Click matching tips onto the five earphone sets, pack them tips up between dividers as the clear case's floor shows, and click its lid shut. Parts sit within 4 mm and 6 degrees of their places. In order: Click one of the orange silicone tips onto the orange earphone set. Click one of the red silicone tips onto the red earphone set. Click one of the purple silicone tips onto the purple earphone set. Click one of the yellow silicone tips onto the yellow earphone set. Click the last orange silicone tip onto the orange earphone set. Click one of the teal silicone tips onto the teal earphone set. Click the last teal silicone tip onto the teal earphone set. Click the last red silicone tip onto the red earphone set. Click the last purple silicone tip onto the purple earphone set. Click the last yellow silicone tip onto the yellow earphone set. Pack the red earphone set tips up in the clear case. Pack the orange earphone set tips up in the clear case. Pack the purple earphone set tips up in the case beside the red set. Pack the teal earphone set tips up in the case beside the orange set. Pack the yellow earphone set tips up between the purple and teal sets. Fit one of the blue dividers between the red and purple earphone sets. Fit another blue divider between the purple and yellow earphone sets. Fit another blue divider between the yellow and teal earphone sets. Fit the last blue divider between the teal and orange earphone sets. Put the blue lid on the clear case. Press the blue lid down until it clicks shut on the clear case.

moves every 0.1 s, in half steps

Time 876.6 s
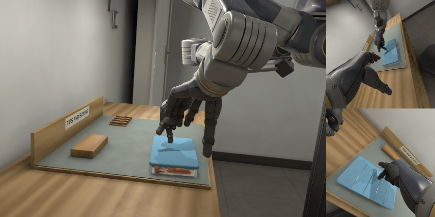C512 R513562445503600499400503498000t537590593i516553626m506544575r490540567l477539560e530507524 L520544394494598519530520407096t515512623i521394624m504394625r487393622l472396602e521469425

R503512503501486506500
R503518503501488504500t490467495i498497499
R502520502500492502500t495490498
R500516502t497496498i498499499
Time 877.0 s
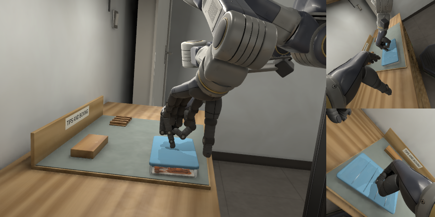C512 R513566445500600500400500491000t527547581i517550625m506544575r490540567l477539560e530508525 L520544394494598519530520407096t515512623i521394624m504394625r487393622l472396602e521469425

R500512502i498498499e500500500
R504514501t498497499
R507518503t498498500i499498499
R507522503t498499500i499499500
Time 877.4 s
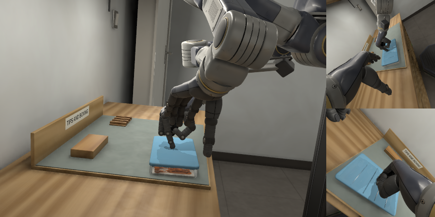C512 R512566445499600499400499491000t525544580i517547624m506544575r490540567l477539560e530508526 L520543394494598519530520407096t515512623i521394624m504394625r487393622l472396602e521469425

R507524503t497500500i499499500
Ri499500500
Ri499502501
hold
